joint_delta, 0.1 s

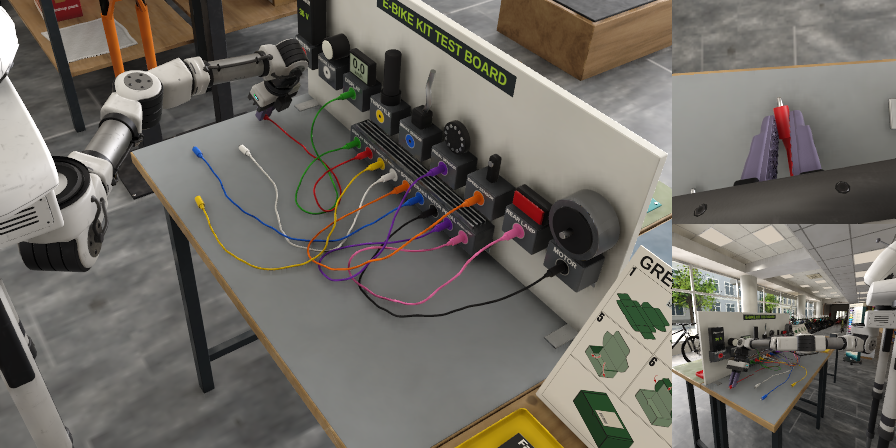R joints -55 94 103 54 -72 -88 -100, 812 429 29, -9 49 -87, 99 17 -1, 12. Torso joints 604. Base. Camera 141 -952 1036, 40 63 -67, 84 -54 0

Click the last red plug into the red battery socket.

R462545491562477498537488 B500500500
